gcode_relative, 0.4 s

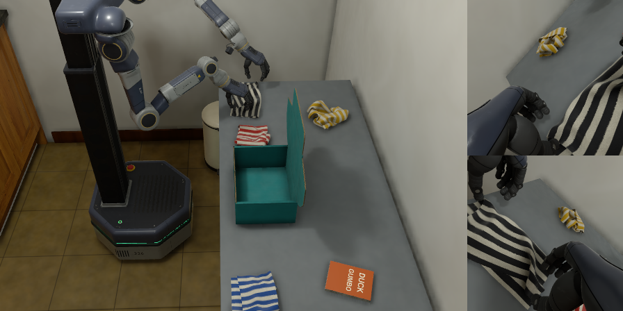R 493 -56 847, 3 1 -100, 100 8 3, 42, tips 15 18 124, 21 75 126, 4 76 125, -13 76 122, -28 78 110. L 572 124 860, 3 -1 -100, -95 31 -3, 42, tips 15 -18 125, 21 -75 125, 4 -76 126, -13 -76 122, -28 -78 109. Base. Camera 448 -1612 2044, 1 72 -69, 100 -2 0

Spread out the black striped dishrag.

T1 G91 G1 X0.8 Y1.0 Z-4.6 A0.0 B-0.2 C2.4 S42.7
T2 G91 G1 X-18.0 Y-7.7 Z1.4 A0.0 B-0.1 C-5.3 S42.7
